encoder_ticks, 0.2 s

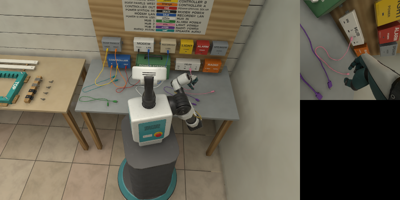R joints 1 27 122 -15 -97 15, 375 -442 950, -19 -46 -86, 91 -41 2, 16, tips 15 25 124, 15 69 125, 6 44 74, -10 40 66, -21 39 59. Torso joints 373. Base. Camera -588 123 2168, 59 -13 -80, -20 -98 1
2061,2352,3432,1882,943,2220,16,15,25,124,15,69,125,6,44,74,-10,40,66,-21,39,59,373,0,0,2048

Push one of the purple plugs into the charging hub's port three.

2055,2360,3386,1838,884,2342,17,15,25,124,14,69,125,6,44,74,-10,40,65,-21,39,59,373,0,0,2048
